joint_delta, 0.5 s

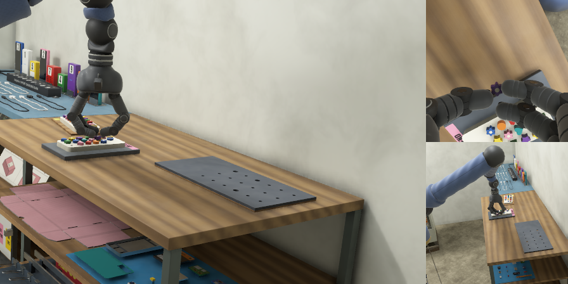R joints -24 123 9 122 -59 15 54, 571 -535 67, 0 -1 -100, 13 99 -1, 6, tips 0 -16 159, 15 14 161, -15 10 160. Torso joints 613. Base. Camera -1001 -502 429, 95 -20 -22, -18 -98 9

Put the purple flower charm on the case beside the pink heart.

R398557582479549504578494t500502499i500497498m500500500 B500500500
